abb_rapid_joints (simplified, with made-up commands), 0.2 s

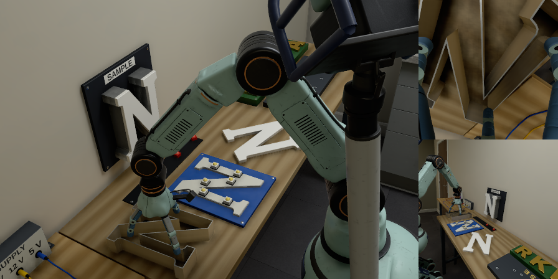R joints -18 20 110 -4 42 -66, 418 138 917, 0 0 -100, 6 100 0, 142, tips 0 -82 147, 71 41 147, -70 41 147. Torso joints 248. Base. Camera -49 793 1798, 34 -72 -60, -92 -39 -5
MoveAbsJ [-17.8,20.0,109.8,-4.5,41.6,-65.9], v10, fine, tool0;
g_MoveTo 142.1;
Set_thumb [0.0,-81.5,146.9];
Set_index [70.9,41.1,146.6];
Set_middle [-70.3,40.6,146.7];
Set_torso [248.3];
Set_base [0.0,0.0,0.0];

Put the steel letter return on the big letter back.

MoveAbsJ [-17.8,21.5,110.2,-5.1,39.6,-65.3], v80, fine, tool0;
Set_thumb [0.0,-81.2,146.9];
Set_index [70.7,41.1,146.7];
Set_middle [-70.6,41.0,146.8];
Set_base [0.0,0.1,0.0];
